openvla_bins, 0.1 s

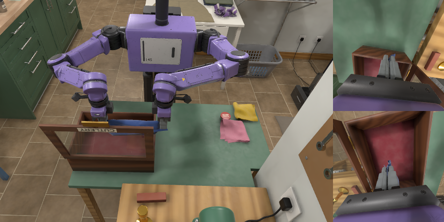R -251 53 945, -4 69 72, -1 -72 69, 6. L -13 56 954, -4 70 72, 0 72 -70, 6. Base. Camera 931, 4 -68 -73

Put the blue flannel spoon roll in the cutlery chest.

118 130 129 128 128 128 10 118 129 128 125 128 127 6 128 128 128
